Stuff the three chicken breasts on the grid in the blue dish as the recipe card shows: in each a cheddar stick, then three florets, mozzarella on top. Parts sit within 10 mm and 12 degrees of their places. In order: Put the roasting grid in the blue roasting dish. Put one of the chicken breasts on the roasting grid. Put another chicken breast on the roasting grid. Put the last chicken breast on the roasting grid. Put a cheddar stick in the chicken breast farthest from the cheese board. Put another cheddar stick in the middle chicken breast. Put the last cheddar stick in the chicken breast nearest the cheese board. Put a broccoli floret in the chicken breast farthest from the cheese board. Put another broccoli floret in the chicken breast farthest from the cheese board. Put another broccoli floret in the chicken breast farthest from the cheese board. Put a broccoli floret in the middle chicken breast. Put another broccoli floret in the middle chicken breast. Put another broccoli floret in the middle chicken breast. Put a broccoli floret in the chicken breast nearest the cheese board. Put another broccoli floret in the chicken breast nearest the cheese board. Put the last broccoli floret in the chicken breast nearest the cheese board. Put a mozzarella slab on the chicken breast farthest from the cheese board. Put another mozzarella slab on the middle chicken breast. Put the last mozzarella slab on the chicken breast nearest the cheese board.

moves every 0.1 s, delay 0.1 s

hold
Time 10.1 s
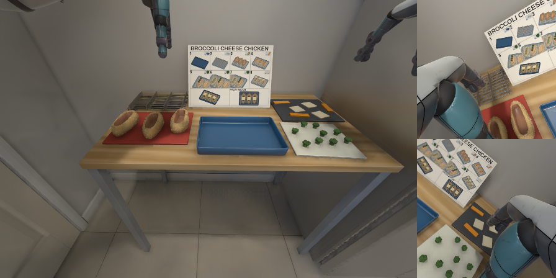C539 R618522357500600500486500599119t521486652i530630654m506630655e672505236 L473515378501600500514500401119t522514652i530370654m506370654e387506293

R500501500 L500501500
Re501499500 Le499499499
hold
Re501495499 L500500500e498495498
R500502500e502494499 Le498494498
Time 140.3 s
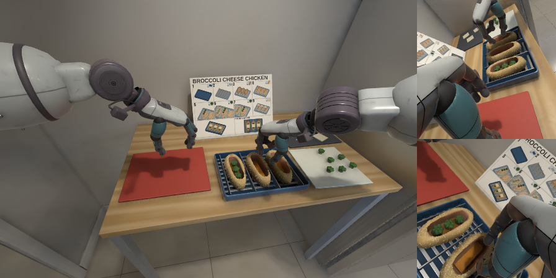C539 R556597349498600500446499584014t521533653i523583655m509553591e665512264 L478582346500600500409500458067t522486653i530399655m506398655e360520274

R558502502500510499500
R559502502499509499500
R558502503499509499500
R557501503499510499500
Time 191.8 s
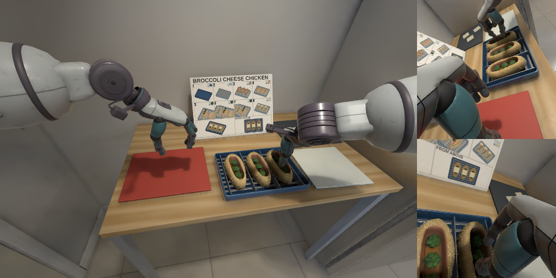C539 R574604354500600500540500592014t521533654i523582655m509555583e657508276 L478582346500600500409500458067t522486653i530399655m506398655e360520274

R515479518t500500499m500499506
R517488521m499500506
R515495518t500501500m499500506
R509499510m500500503
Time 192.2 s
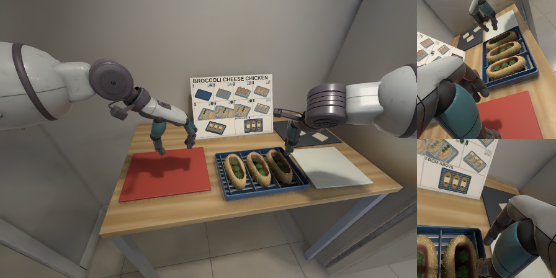C539 R580596361500600500540500592014t521534653i523582655m509554589e659506272 L478582346500600500409500458067t522486653i530399655m506398655e360520274

Rm500500503
hold
hold
R500501500i500501500
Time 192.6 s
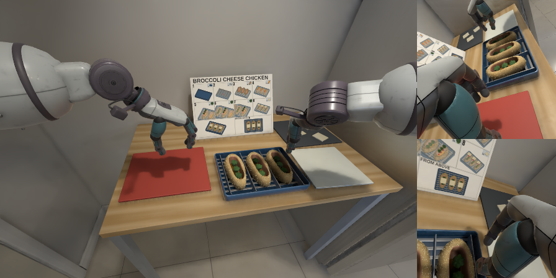C539 R581596362500600500540500592013t522534654i523582655m509554592e660507271 L478582346500600500409500458067t522486653i530399655m506398655e360520274

Rt500495501i499507501
Rt499481502i498523502
Rt500465501i498533501
Rt500461498i499534498
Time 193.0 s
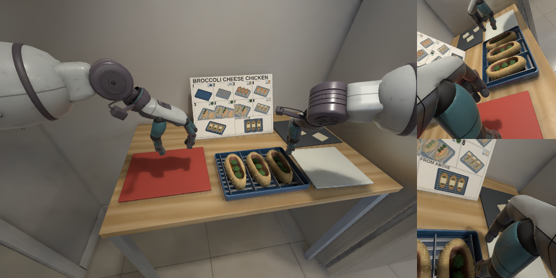C539 R581596362500600500540500592031t521523655i522596657m508554593e660507271 L478582346500600500409500458067t522486653i530399655m506398655e360520274

Rt501469496i500526495
hold
Rt500493498
hold
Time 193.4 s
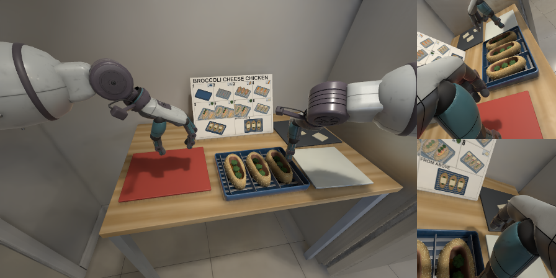C539 R581596362500600500540500592083t522487652i521628653m508554593e660507271 L478582346500600500409500458067t522486653i530399655m506398655e360520274

R501500501t500505501i500492502
R506500507500502500500t500509501i500488502
R512500514500504500500t500511501i500486502
R519501524500506500500t500511500i500488500
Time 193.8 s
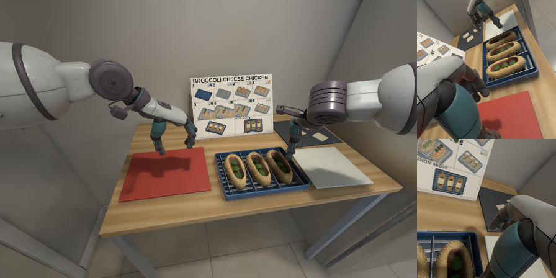C539 R582596364500600500541500591076t522491653i521622654m508554593e659507272 L478582346500600500409500458067t522486653i530399655m506398655e360520274

R526501532500508499500t500511500i500489500
R531500538500510499500t500511500i500489497
R533500541501511500500t500510500i501489492
R534501542501511500500t500510496i500494495e490499515
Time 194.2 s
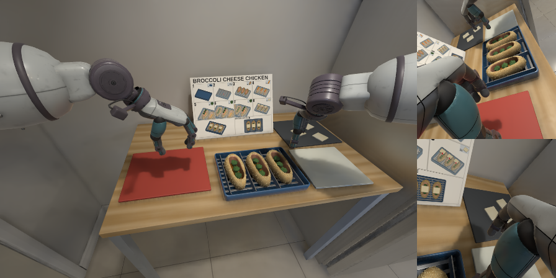C539 R594597378500600499552500585052t522506653i522604653m508554593e657505275 L478582346500600500409500458067t522486653i530399655m506398655e360520274

R534501542501511499500t501511489i501496492e488500518
R534501542501511499500t501510498i500494499m500500499
R534500542501511499500t499496504i500500499m500500501
R535500542501511499500t499496503i500500498
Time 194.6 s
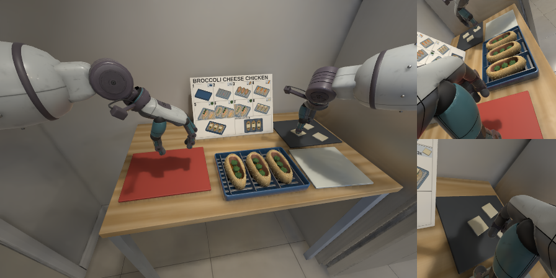C539 R609597396500600500565500576035t523519648i522596646m508554592e652505282 L478581346500600500409500458067t522486653i530399655m506398655e360520274

R534501543501511499500t500500493m500500501
R534503543501511499500
R534505542501511499500t500508495i500496499m500500499
R534510541502511499500t501514498i502486497m500500496
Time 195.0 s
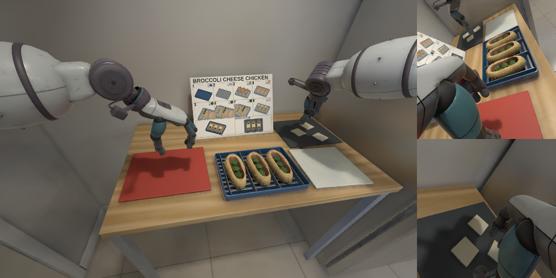C539 R624598414500600499577500564036t522518644i523597643m508554593e643505293 L478581346500600500409500458067t522486653i530399655m506398655e360520274

R532515540502511499500t500500498i500501500m500500499
R529519536501511499500m500500501
R524521531501509499500
R518519523501507498500t500496499
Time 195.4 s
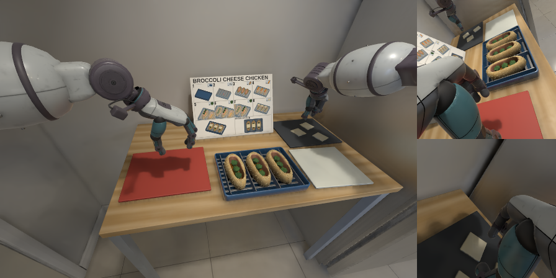C539 R637604429500600499586500551033t522521642i523596643m508554592e632511306 L478581346500600500409500458067t522486653i530399655m506398655e360520274

R512514516501505499500
R507507508
R503503502501501499500
hold
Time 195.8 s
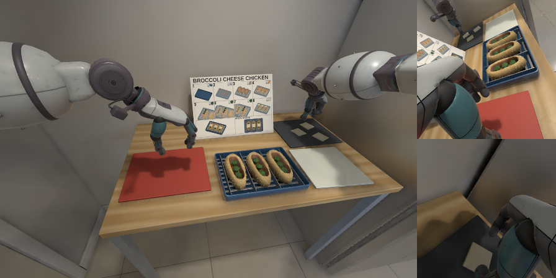C539 R641609435501600500589500546036t522519641i523597643m508554593e625518313 L478582346500600500409500458067t522486653i530399655m506398655e360520274

hold
R500508500
R500516500501500500500
R500523500
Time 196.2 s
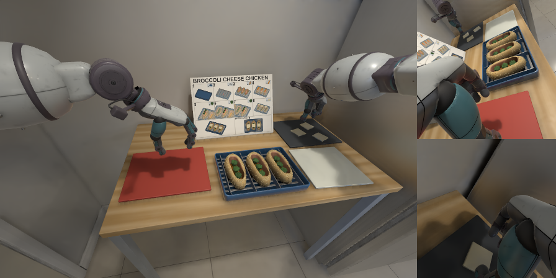C539 R641610435501600500589499546036t522519641i523597643m508554593e625518313 L478581346500600500409500458067t522486653i530399655m506398655e360520274

R500524500
R500521500
R500515500
R499507500
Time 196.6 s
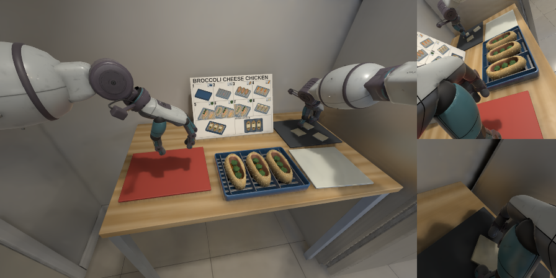C539 R641621435501600501589498546036t522519641i523597643m508554593e624523314 L478582346500600500409500458067t522486653i530399655m506398655e360520274

hold
R500504500500500499500
Rt501499501
hold
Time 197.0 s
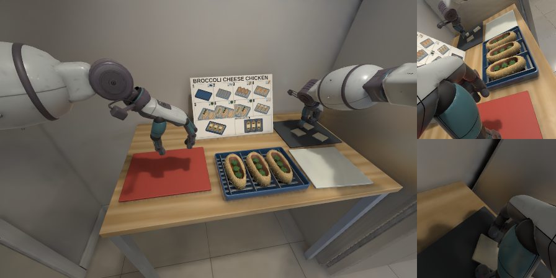C539 R641621435502600501589498546036t522519641i523597643m508554593e624523315 L478581346500600500409500458067t522486653i530399655m506398655e360520274

Rt502502497i501498497
R500506500t502505493i502495492
R500507500t502509493i502492493
R500505501t501510495i502491495
R500503500t500500502i500499500
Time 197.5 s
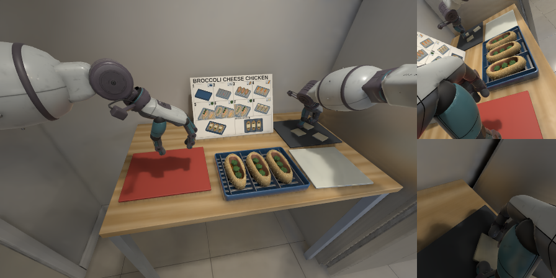C539 R641622435502600501589498546029t524524635i524593637m508554593e624524315 L478582346500600500409500458067t522486653i530399655m506398655e360520274

Rt499500502i500497500m500500498
R500502500m500500496
Rt500502500i500497499
R500502500m500500497
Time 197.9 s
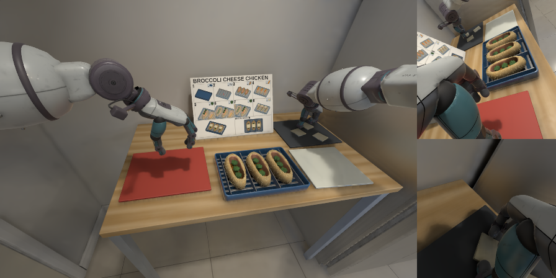C539 R641622435502600501589498546028t524524636i524592637m508554592e624524315 L478581346500600500409500458067t522486653i530399655m506398655e360520274

R500501500
R500500500
hold
R500500500
R500499500
hold
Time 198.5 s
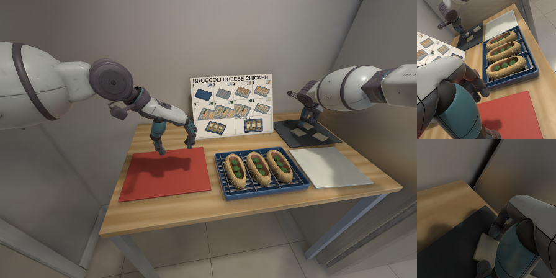C539 R641622435502600501589498546028t524524636i524592636m508554588e624524315 L478581346500600500409500458067t522486653i530399655m506398655e360520274

R500498500t500502499m500500499
R500497500
R500490500t500503499i500497499m500500498
R500481499500499500500t500504499i500496499
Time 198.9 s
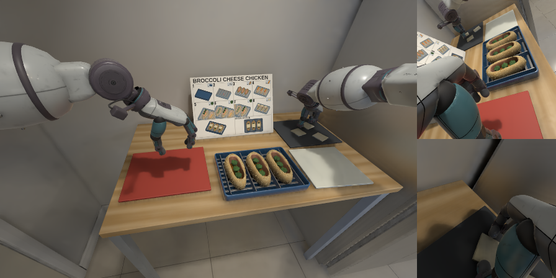C539 R641621435502600501589498546028t524524636i524592636m508554587e624523315 L478581346500600500409500458067t522486653i530399655m506398655e360520274

R497469498500498500500m500500498
R493462494500496500500t501505498i501495498m500500498
R480465484500492500500t501506498m500500498
R468475474500489501500i501494498m500500498
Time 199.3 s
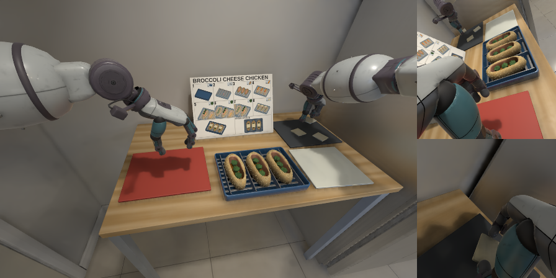C539 R640610434502600501587497549028t524524636i524592636m508554585e627516311 L478582346500600500409500458067t522486653i530399655m506398655e360520274

R460487468499487501500t500507498i501493498m500501498e525481474
R458495466499486500500t500508498m500501498e524488475
R456500466499486500500i501492498m500501498
R456501467499487501500
